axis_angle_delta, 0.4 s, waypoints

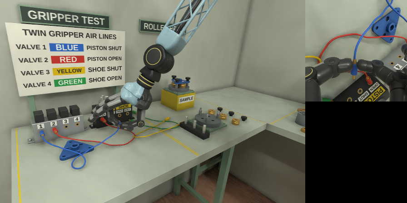R 764 -180 63, 42 25 -87, 74 47 49, 5, tips 0 -18 159, 30 95 176, 0 11 161, -30 96 176. Camera 418 326 369, 37 -87 -33, -91 -41 5

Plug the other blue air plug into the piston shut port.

position: 2.7 -4.3 -1.2; rotation: 0.21 -0.21 0.95 28.4; gripper: 0.0; thumb: 0.0 1.4 -0.9; index: 0.0 0.0 0.0; middle: 0.0 -2.2 -1.5; ring: 0.0 0.0 0.0
